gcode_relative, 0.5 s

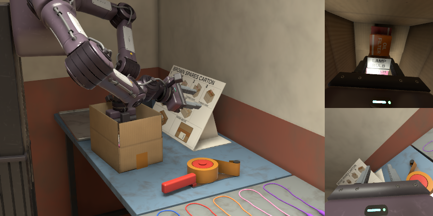R 521 -117 1098, 86 39 -33, 11 -76 -64, 50. L 286 114 886, 0 0 -100, 93 37 0, 60. Base. Camera 162 -1506 1511, 17 94 -30, 98 -18 -1

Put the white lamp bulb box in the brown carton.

T2 G91 G1 X0.1 Y0.0 Z-0.6 A0.0 B0.0 C0.0 S77.8
